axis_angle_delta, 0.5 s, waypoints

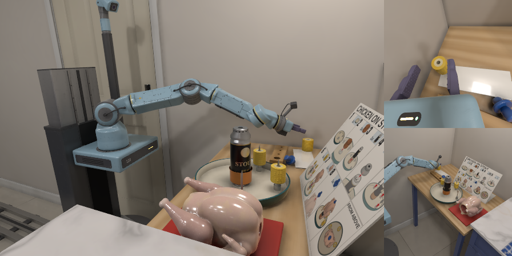R 903 219 108, 87 34 -36, 36 -93 0, 59. Base. Camera 899 -835 401, -42 87 -26, 91 42 -5

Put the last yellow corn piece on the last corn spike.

position: 1.2 1.3 -2.8; rotation: 0.12 -0.25 0.96 2.0; gripper: 5.9
base: 0.0 0.0 0.0
